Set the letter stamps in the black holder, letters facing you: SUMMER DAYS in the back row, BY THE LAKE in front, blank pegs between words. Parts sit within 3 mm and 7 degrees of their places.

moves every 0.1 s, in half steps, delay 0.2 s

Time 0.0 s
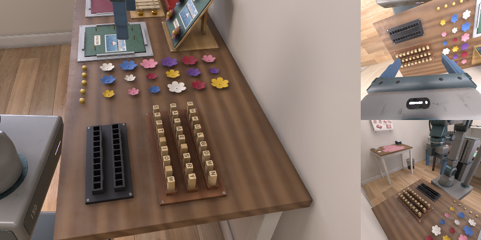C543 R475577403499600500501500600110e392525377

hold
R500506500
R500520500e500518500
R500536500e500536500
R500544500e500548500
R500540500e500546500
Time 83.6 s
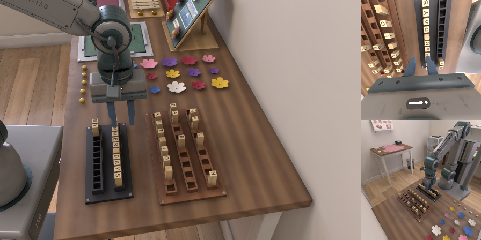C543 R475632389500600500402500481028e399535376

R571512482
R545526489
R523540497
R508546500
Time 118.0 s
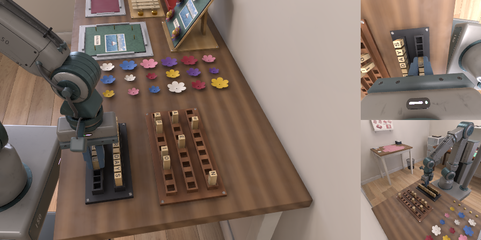C543 R457644369500600499402500481024e385535379

hold
R500496500
R500480500
R502460500
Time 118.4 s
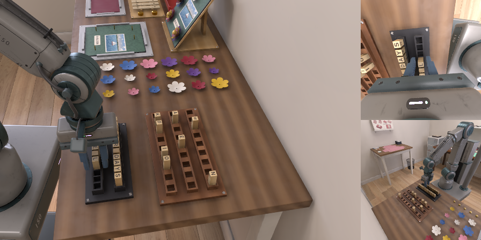C543 R457645369500600499402500481028e385535379

R510448510
R526448524
R550462547
R568478565
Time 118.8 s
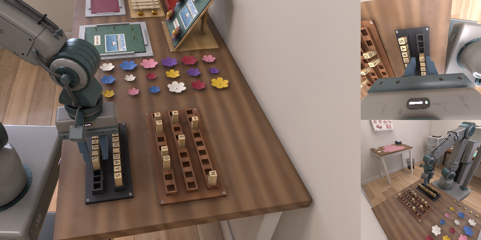C543 R459636371500600499402500481028e381536380

R581492574
R581498576
R581500576
R580500577
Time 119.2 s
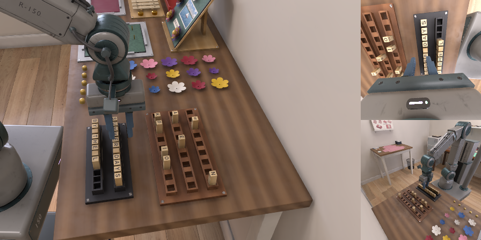C543 R474633385500600499402500481028e395535377

R582500578502500498500
R581502576
R572506566
R558512555
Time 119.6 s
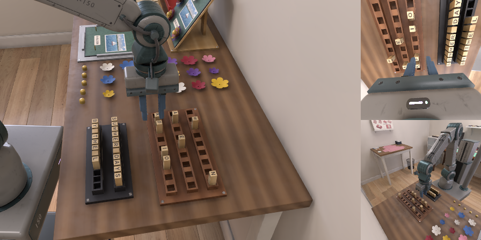C543 R493633402500600500402500481028e415538375

R538526536
R519540518
R505546503
R500542500
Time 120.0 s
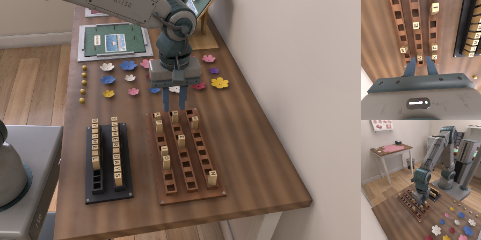C543 R500639408500600500402500481028e427542376

R500530500
R500518500
hold
hold
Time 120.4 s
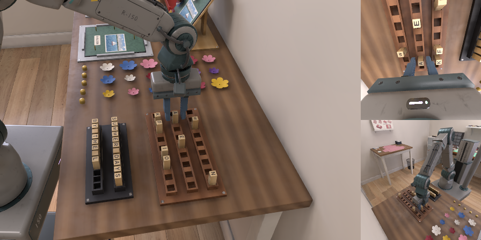C543 R500644408500600500402500481028e430543376

hold
R500500500500500500472
hold
hold
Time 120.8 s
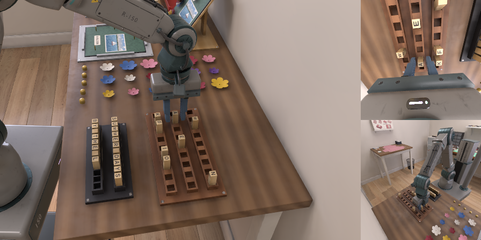C543 R500644408500600500402500481013e430543376

hold
R500492500
R500480500
R500462500
R498446498
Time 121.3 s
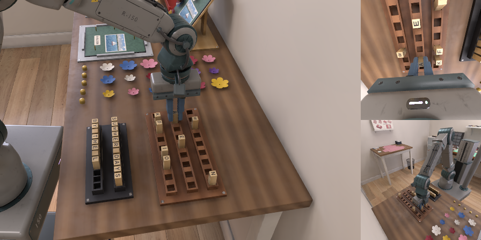C543 R500643408500600500402500481013e429543376

R490438488
R475442472
R456458454
R439474437
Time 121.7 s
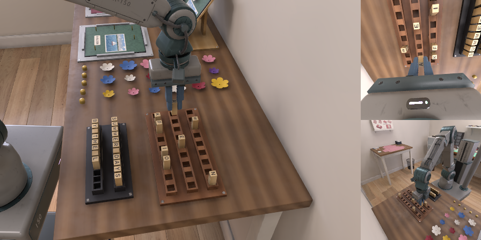C543 R497632406501600500402500481013e421540375

R430486425
R424494419
R424498419
R426500422
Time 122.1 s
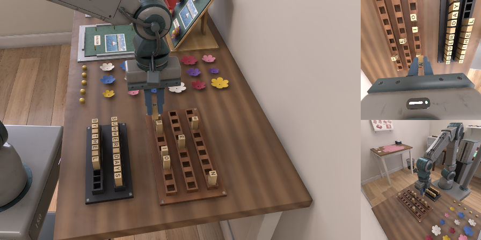C543 R482628390501600500402501481013e404536375

R426500422
R426500422
R430502425
R434506432
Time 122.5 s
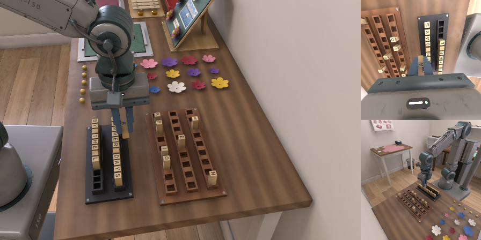C543 R469628376501600500402501481013e387535379

R450516447
R470530467
R489540485
R497546493
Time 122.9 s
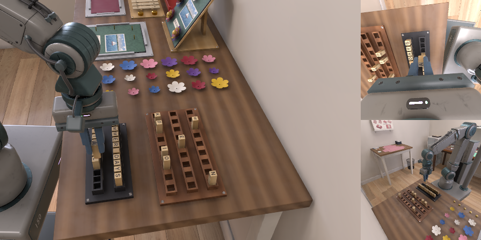C543 R458631366500600500402501481013e379536380

R498544498
R500538500
R500530500
R502524500
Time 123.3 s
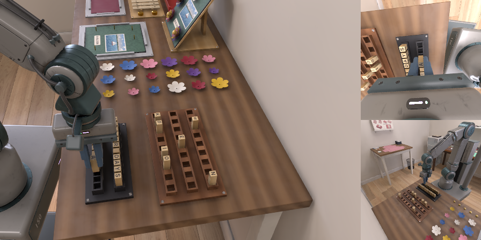C543 R457640365500600500402500481013e383536379

R500520500
R500516500
R500510500
hold
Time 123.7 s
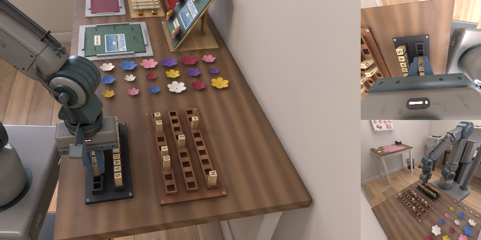C543 R457644365500600500402500481013e386535378

hold
R500502500500500500515
hold
hold
hold
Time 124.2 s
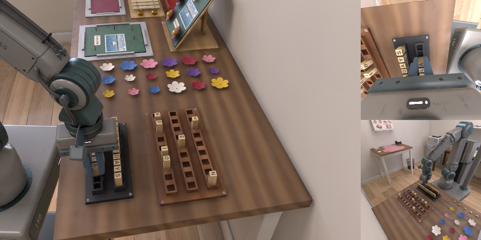C543 R457645365500600500402500481027e386535378

R500488500
R500470500
R505454507
R513446517
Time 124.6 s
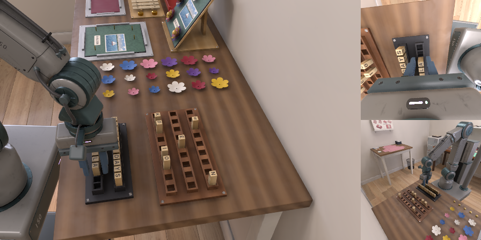C543 R457642365500600500402500481028e385535378

R527454536
R543470558
R554486574
R557496581
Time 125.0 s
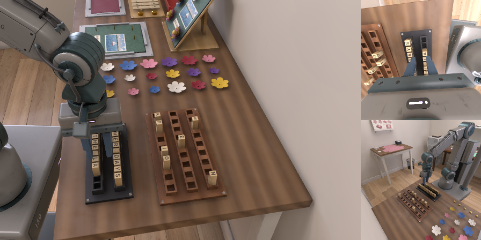C543 R463633372500600500402500481028e384536379

R557500581
R559500581
R559500579
R559500579
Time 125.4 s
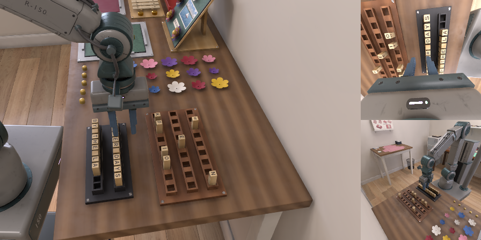C543 R475633388500600499402500481028e396535377

R554504574
R548508567
R535518548
R521534529
